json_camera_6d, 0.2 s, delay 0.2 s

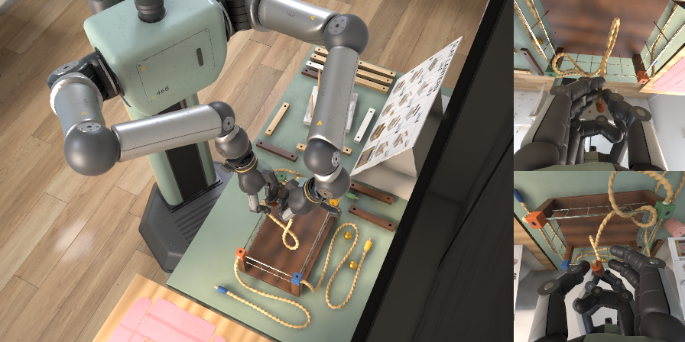R 34 78 1398, 39 62 69, 44 -78 45, 27, tips 0 -23 145, 23 24 147, 0 21 147, -23 -21 97. L 71 90 1390, -39 29 87, -44 78 -45, 3, tips 0 12 146, 23 -1 142, 0 -9 146, -23 22 98. Base. Camera 1442, -6 -52 -85
{"right": {"position": [0.034, 0.078, 1.398], "rotation": [-0.811, -0.127, 0.571, 0.439, -0.778, 0.450], "gripper": 0.027, "thumb": [0.000, -0.023, 0.145], "index": [0.023, 0.024, 0.147], "middle": [0.000, 0.021, 0.147], "ring": [-0.023, -0.021, 0.097]}, "left": {"position": [0.071, 0.090, 1.390], "rotation": [0.809, 0.559, 0.181, -0.436, 0.777, -0.454], "gripper": 0.003, "thumb": [0.000, 0.012, 0.146], "index": [0.023, -0.001, 0.142], "middle": [0.000, -0.009, 0.146], "ring": [-0.023, 0.022, 0.098]}, "base": [0.000, 0.000, 0.000]}

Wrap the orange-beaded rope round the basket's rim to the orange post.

{"right": {"position": [0.034, 0.076, 1.399], "rotation": [-0.811, -0.127, 0.570, 0.439, -0.777, 0.451], "gripper": 0.027, "thumb": [0.000, -0.023, 0.145], "index": [0.023, 0.025, 0.147], "middle": [0.000, 0.021, 0.147], "ring": [-0.023, -0.021, 0.098]}, "left": {"position": [0.071, 0.090, 1.390], "rotation": [0.809, 0.559, 0.181, -0.436, 0.777, -0.454], "gripper": 0.000, "thumb": [0.000, 0.009, 0.145], "index": [0.023, 0.000, 0.141], "middle": [0.000, -0.004, 0.144], "ring": [-0.023, 0.022, 0.098]}, "base": [0.000, 0.000, 0.000]}
